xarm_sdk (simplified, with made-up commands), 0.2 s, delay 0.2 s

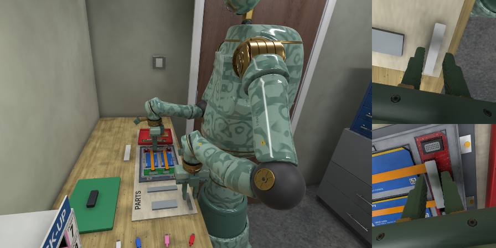R 370 -62 46, 0 0 -100, 23 -97 0, 21. L 188 248 39, 0 0 -100, -97 -23 0, 26. Base. Camera 215 784 549, 1 -92 -40, -100 -3 6
right.set_servo_cartesian([369.6, -62.1, 45.6, -179.9, 0.0, 13.4])
right.set_gripper_position(163)
left.set_servo_cartesian([188.1, 247.7, 39.0, -179.9, -0.1, -76.7])
left.set_gripper_position(201)
base.move(0.0, 0.0, 0.0)

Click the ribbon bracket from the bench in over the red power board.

right.set_servo_cartesian([354.0, -65.3, 40.8, -179.9, 0.0, 13.4])
right.set_gripper_position(1)
left.set_servo_cartesian([188.0, 247.6, 39.0, -179.9, -0.1, -76.7])
base.move(0.1, -0.1, 0.0)
